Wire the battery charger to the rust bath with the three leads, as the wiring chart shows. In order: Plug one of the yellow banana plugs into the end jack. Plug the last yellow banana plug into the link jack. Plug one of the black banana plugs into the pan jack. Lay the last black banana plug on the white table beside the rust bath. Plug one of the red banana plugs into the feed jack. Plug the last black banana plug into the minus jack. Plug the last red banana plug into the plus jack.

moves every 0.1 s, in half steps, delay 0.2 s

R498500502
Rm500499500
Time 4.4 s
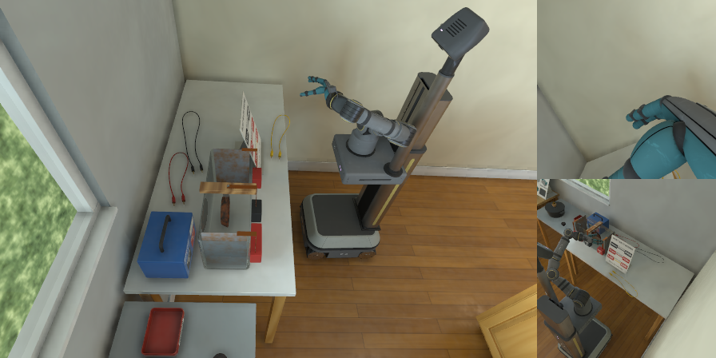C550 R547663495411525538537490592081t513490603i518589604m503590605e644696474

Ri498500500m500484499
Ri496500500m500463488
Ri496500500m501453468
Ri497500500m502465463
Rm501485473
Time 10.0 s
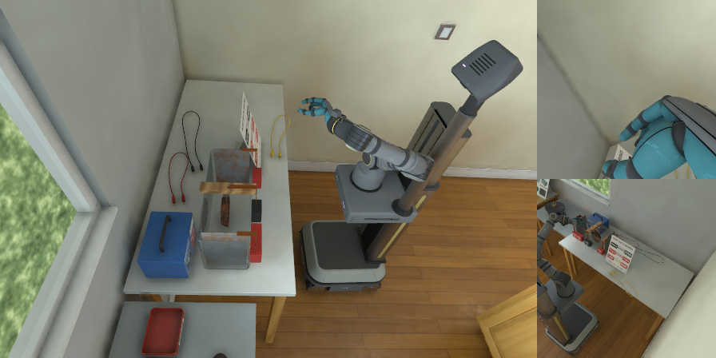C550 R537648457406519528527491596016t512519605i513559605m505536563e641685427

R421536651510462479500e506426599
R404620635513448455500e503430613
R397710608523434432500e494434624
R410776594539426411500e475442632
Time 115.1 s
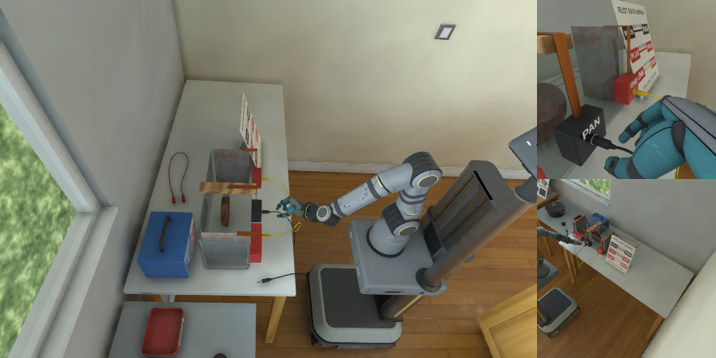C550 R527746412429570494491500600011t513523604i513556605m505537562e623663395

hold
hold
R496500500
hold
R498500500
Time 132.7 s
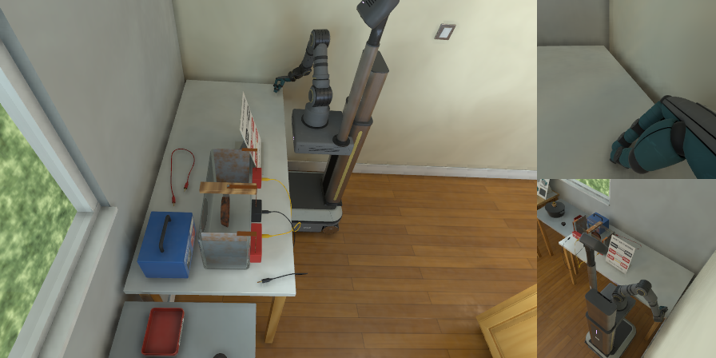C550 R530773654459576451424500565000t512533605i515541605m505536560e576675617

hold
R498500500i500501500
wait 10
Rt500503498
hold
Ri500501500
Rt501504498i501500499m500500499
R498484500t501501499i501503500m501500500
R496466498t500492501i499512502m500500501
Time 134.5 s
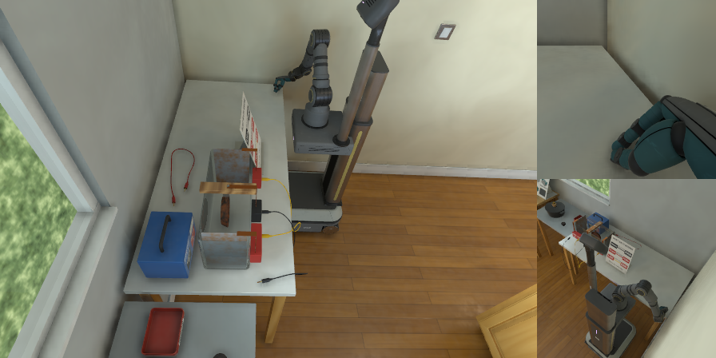C550 R530773654458577451424500565000t511533604i516541605m505536560e576675617

R483444487498498500500t500484501i498521502m500500503
R464434472496496502500t500485501i498521501
R439442450494492504500i498514499
R418462429492490506500t501497500i499505498
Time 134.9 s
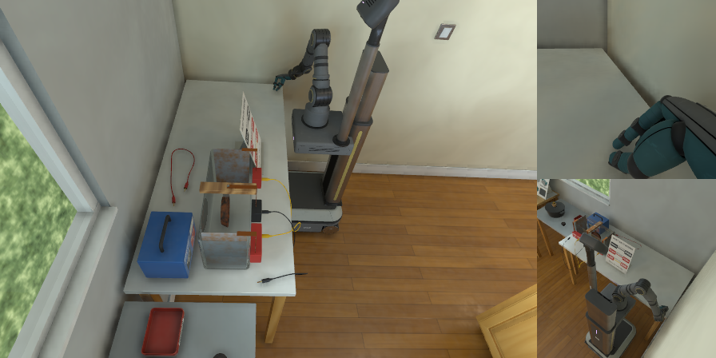C550 R529768653459576451423500564009t511523604i515553608m505536561e576671612

R405480414492488506500
R397490408490486507500
R395494406490486507500i499499499
R395494406490486507500t500501500
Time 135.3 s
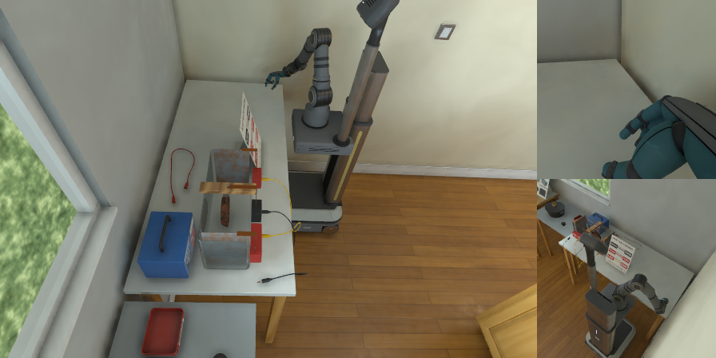C550 R517761641460573445420501560019t512517604i514562606m505536562e573668605

R395496404490486505500
R395494404490486505500e476504499
R397496404490486505500
R399496404490486507500
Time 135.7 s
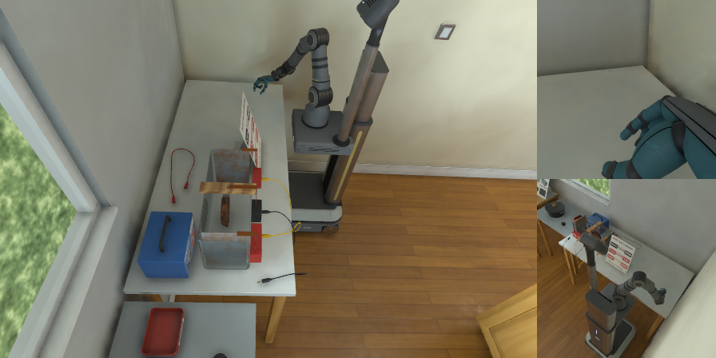C550 R497760623462568437415501552018t512518604i513560605m505536562e569669603

R399496402492486508500
R402498400492486506500
R404498398492486506500t500501500
R406500396492486504500
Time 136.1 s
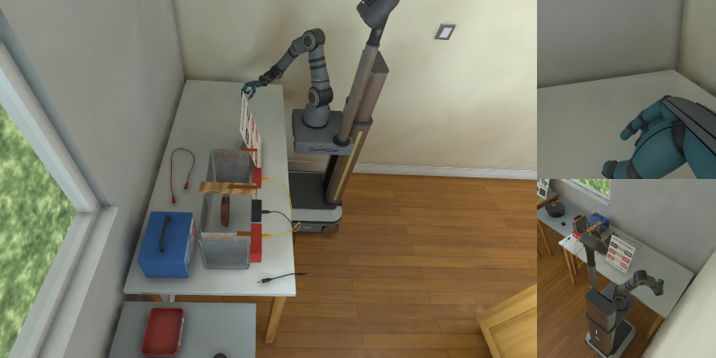C550 R483759609465563431411501546018t512518604i513560605m505536562e563671604

R406500394492484504500
R408502393492484504500
R410502393494484504500
R412504391494484504500
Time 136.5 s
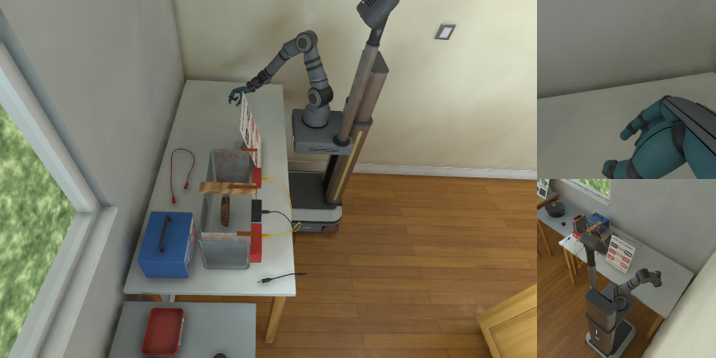C550 R468759591471559425407501538017t512519604i513560605m505536562e554675605

R414504391494484502500
R414506389494484502500
R416506387496484502500
R418508385496482502500
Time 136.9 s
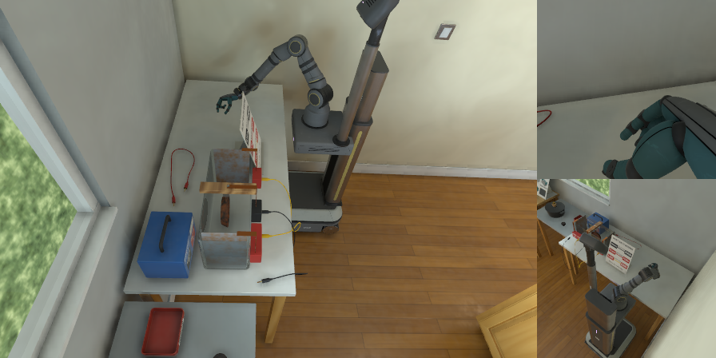C550 R452760571478556420404502527017t512519604i513560605m505536562e544681604

R418508385496482502500
R418508387496482500500
R422508391496484500500
R426508396496484502500
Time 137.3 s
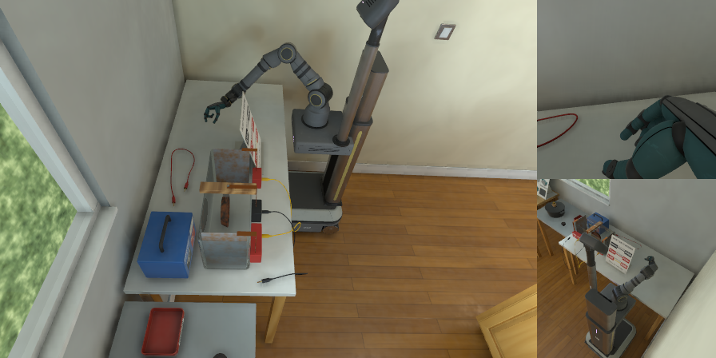C550 R441761554486554417402502518017t512519604i513560605m505536562e533691600

R437506412496488502500
R452504433498490502500
R468502458
hold
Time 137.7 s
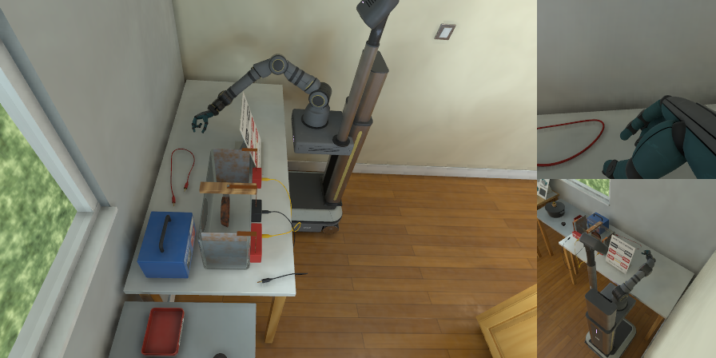C550 R429762535494551414400502508017t512519604i513560605m505536562e524700590

hold
R498500502500500500500
hold
hold
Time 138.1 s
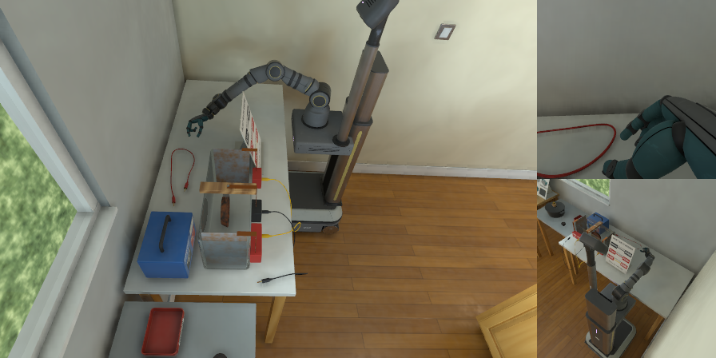C550 R427763533495552414400502507017t512519604i513560605m505536562e523702588

hold
R503504482500496500500t500503500i500497500
R504510460500494500500
R506518434502488500500t501510498i501491498m500500498
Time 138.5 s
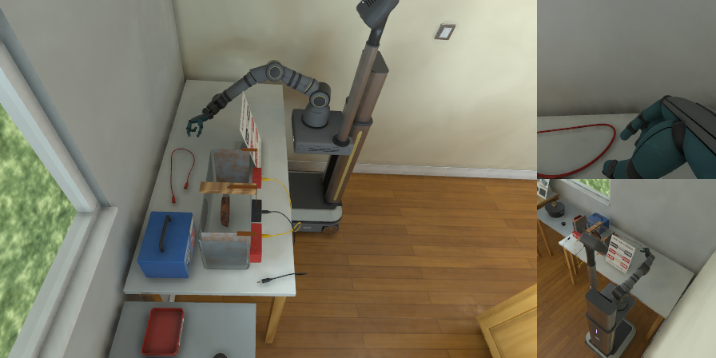C550 R427763533495551414400502507016t512519604i513560605m505536562e522703587

R507522418502486500500t500501500i500499500m500500501
R509524408502484502500t501507498i501494498m500500499
R509526406502484500500t499497501i499503501m500500501
R509530414502486500500t500497501
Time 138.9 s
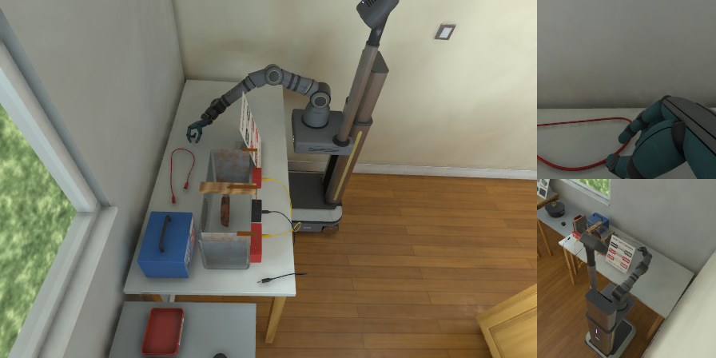C550 R428766520501552415400502500008t513525604i513555604m505536562e520707581

R506534428502488500500
R503534448
R502534470t500499500
R501522488
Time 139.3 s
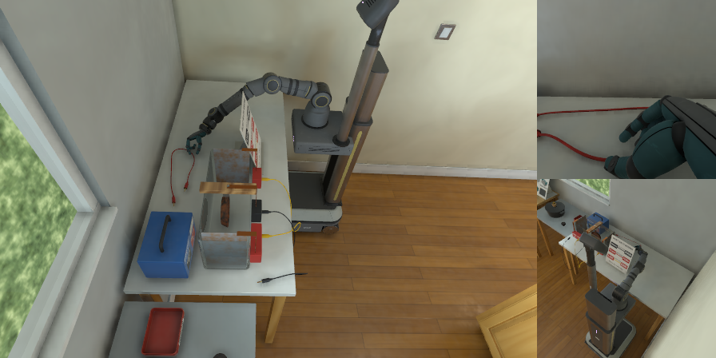C550 R430773507508553416400502492012t513523605i513557605m505536562e519714573

R500512496
hold
Rt500503500i500498500
Rt500505500i500496500
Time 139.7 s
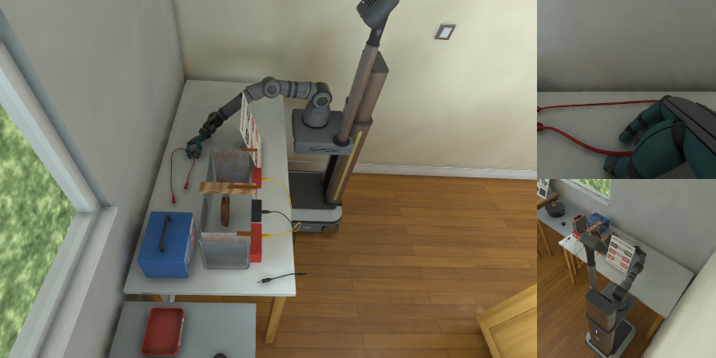C550 R430774506507553416400501492012t513522605i513557605m505536562e518716572

Ri500496500
Rt499505500i500495500
Rt499505500i500495500
Rt499505500i500494500
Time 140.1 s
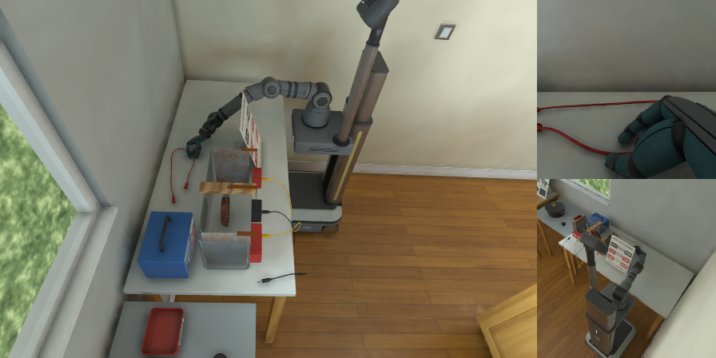C550 R429774506507553416400501492006t514527605i513554606m505536562e518716572

Rt499505500i500494500
Rt499505500i500493500
Rt499506500i500492499
Rt499506500i501491498
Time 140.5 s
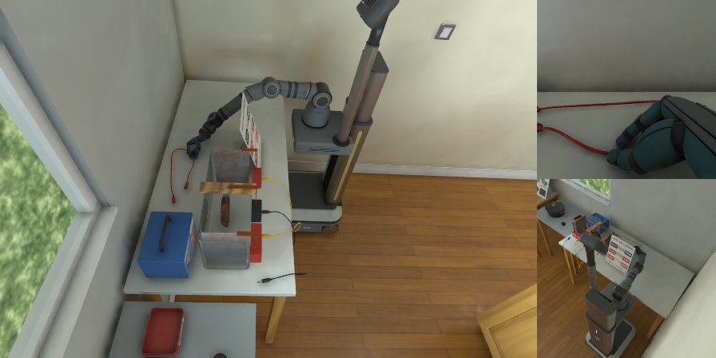C550 R429774506507553416400501492000t514532605i514549607m505536562e518716572

Rt499506499i501491497
Rt499507498
Rt499513494i502487495m500500498
Rt500520491i503481492m500500497
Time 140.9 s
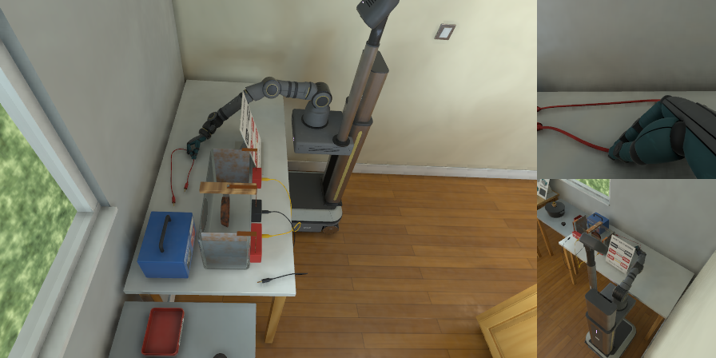C550 R430774506508553416400502492000t515535606i514543605m505536562e518716572

Rt500522490i504479490
Rm500500497
Rt500524490i504479489
Rm500500497
hold
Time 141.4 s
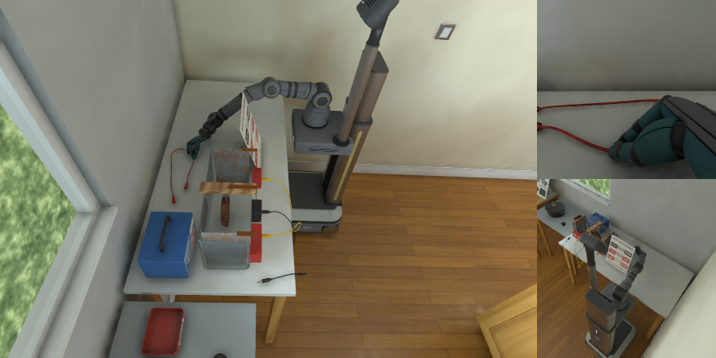C550 R430774506508553416400502492000t515536605i514543605m505537557e518716572

Rm500500497
hold
R503502512m500500498e499498518
R504502530500502500500m500501498
R507502552500506500500
R510502571502510500500
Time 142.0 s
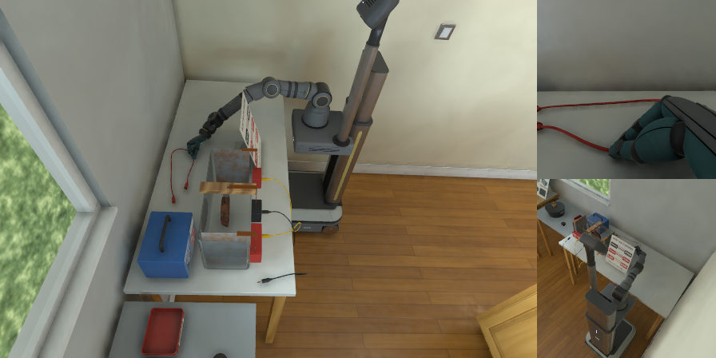C550 R430774507507553416400502492000t515537605i514543605m505537554e518716574

R513502581502512500500
R515502587504512500500
R517502591504512498500
R519502595504512498500
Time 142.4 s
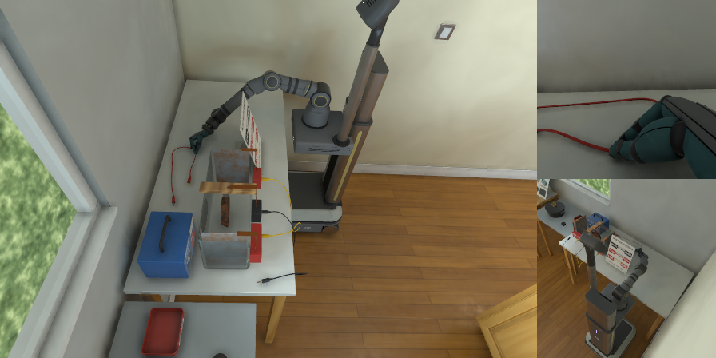C550 R432774520501554416400501499000t515537605i514543605m505538553e519711583

R520502599502512498500
R522502601502514500500e524472567
R524502606504514500500e528472566
R526502608504514498500e531472562
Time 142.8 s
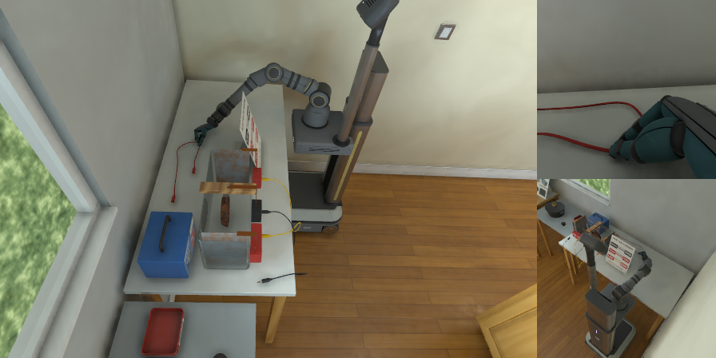C550 R434774535495555416400501506000t515536605i514543605m505538553e522705593

R526502608504514498500
R526502608504514498500
R524502598504514498500
R521502583502512498500
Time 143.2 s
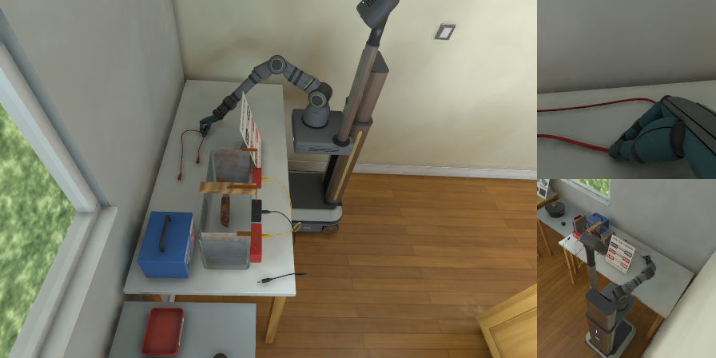C550 R437774550490556418401501513000t515537605i514543605m505538553e527701602

R515502559502510498500
R508502537
hold
R502504508500500500500
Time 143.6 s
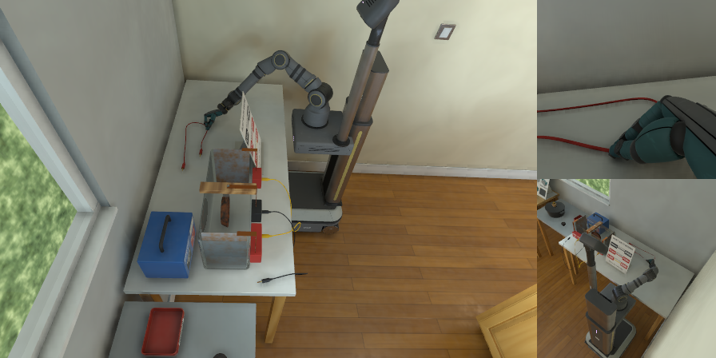C550 R440774561485557419402502519000t515536605i514543605m505538553e531698606

hold
hold
R509502523502502500500
R518502543502504498500
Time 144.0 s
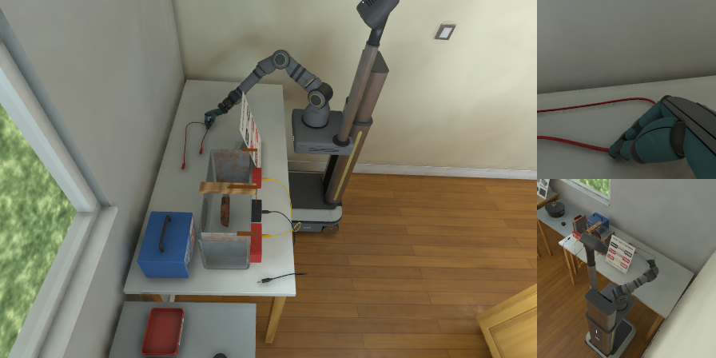C550 R440774561485557419402501519000t515537605i514543605m505538553e531698607

R536502570504506498500
R551502585504506498500
R569502588504506498500
R581502583
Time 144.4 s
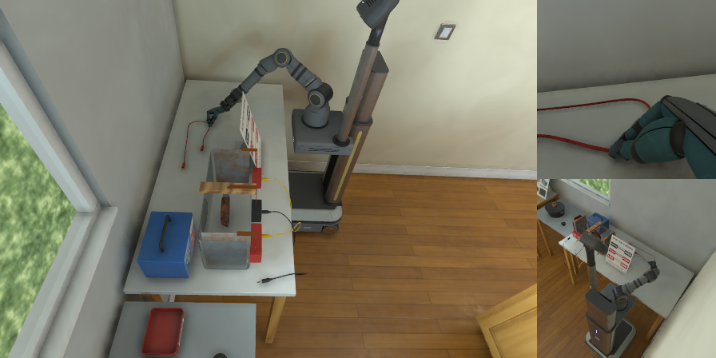C550 R444774570483558420402501521000t515537605i514543605m505538553e534695610

R594502571504504498500
R601502560504502498500e559460523
R607502550506500498500
R610502544
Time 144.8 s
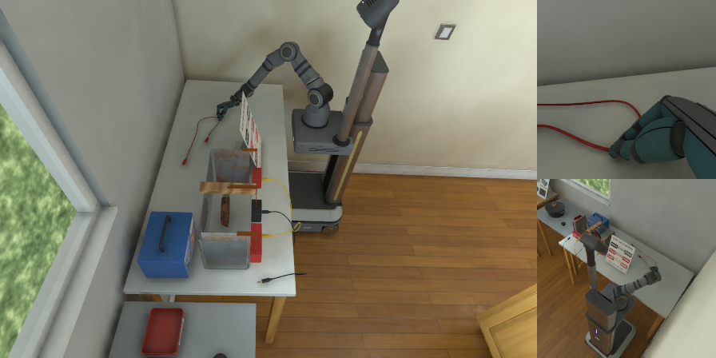C550 R458774582481560422403501524000t515537605i514543606m505538553e543688614

R612502538504498496500
R614502537504498496500
R614502537504496496500
R614504537504496498500
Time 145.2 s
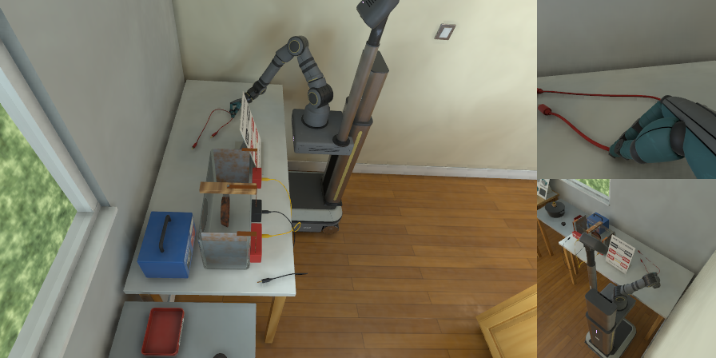C550 R478774590482562424403501524000t515537605i514543606m505538553e552682615

R612504536504496498500
R612504534504498498500
R612504536504498496500
R612504538504498496500
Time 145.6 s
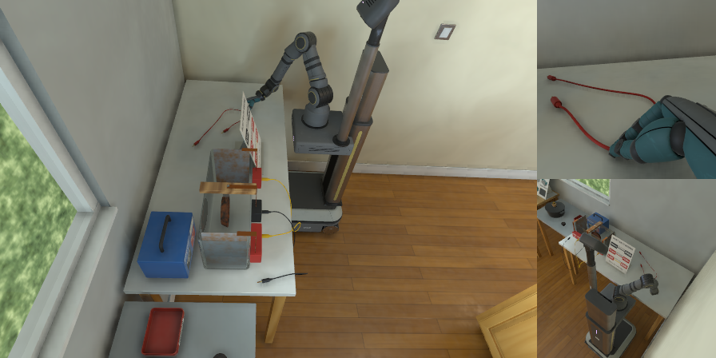C550 R495774596483564425403501523000t515537605i514543606m505538553e560677614

R610504546504502496500
R605504556506504496500
R594504569506510496500e546490503
R584504581506514494500
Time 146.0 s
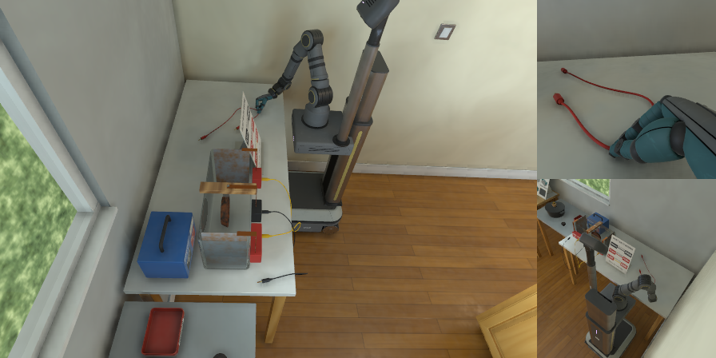C550 R512774604482566427403501524000t515537605i514543606m505538553e567673612

R569504592506522494500
R556504601506526494500
R542504611506530494500
R534504614506530494500
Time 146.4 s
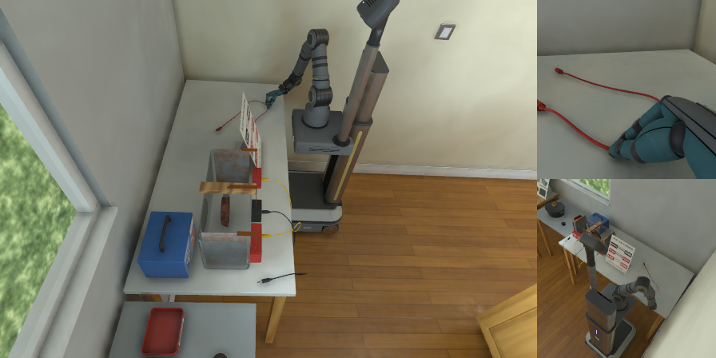C550 R523774618475569431406502535000t515537605i514543605m505538553e573673613

R527504616508532494500
R525504616508532496500
R526504614508534496500
R524504610506532496500
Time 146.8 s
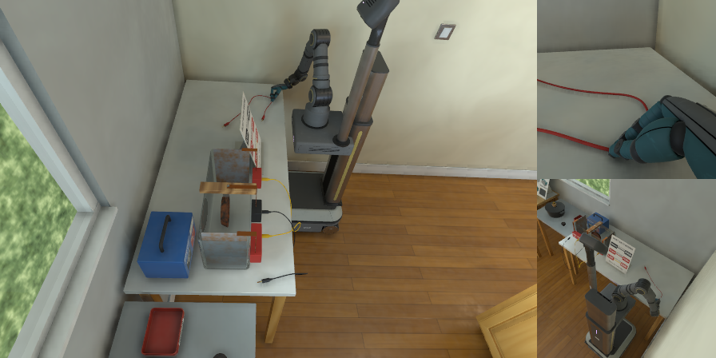C550 R527774634467571438413502549000t515536605i514543605m505538553e575674616

R521504593506528496500e513512519
R516504573506522496500e513510515
R509504547
R505504524502508498500
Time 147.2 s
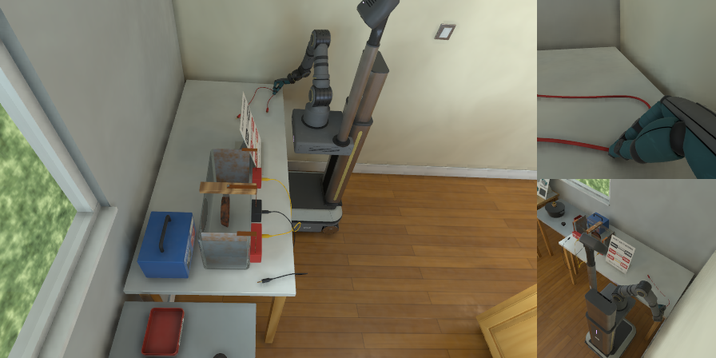C550 R530774651458573446422501563000t515536605i514543605m505538553e577676619

hold
hold
hold
R498500502500500500500
